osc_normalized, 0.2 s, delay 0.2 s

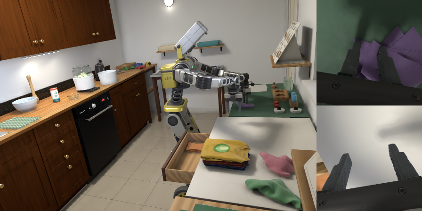R 397 -225 898, 1 0 -100, 99 -10 1, 60. L 498 181 814, 2 -5 -100, 41 -91 5, 27. Base. Camera 365 -1817 1501, -28 91 -31, 96 25 -14

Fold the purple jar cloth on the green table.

[0.000, 0.000, 0.000, 0.000, 0.000, 0.000, -0.09, 0.039, 0.005, -0.001, -0.010, -0.008, -0.093, 0.52, 0.000, 0.000, 0.000]
